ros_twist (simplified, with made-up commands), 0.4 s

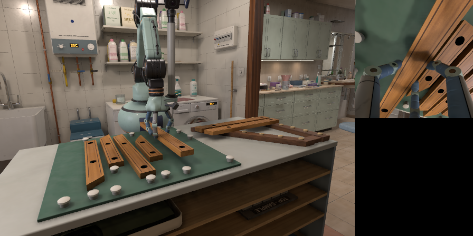R 477 -100 63, 1 0 -100, -1 -100 0, 54, tips 0 -36 148, 29 20 147, -28 20 147. Base. Camera 1225 -371 294, -88 42 -21, 44 90 -3

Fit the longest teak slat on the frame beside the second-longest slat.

twist: {linear: {x: -0.039, y: 0.176, z: 0.040}, angular: {x: -0.02, y: 0.00, z: 0.63}}
gripper: {position: 0.040}
thumb: {thumb_x: 0.000, thumb_y: 0.000, thumb_z: 0.000}
index: {index_x: 0.000, index_y: 0.000, index_z: 0.000}
middle: {middle_x: 0.000, middle_y: 0.000, middle_z: 0.000}
cmd_vel: {linear: {x: 0.000, y: 0.000}, angular: {z: 0.000}}
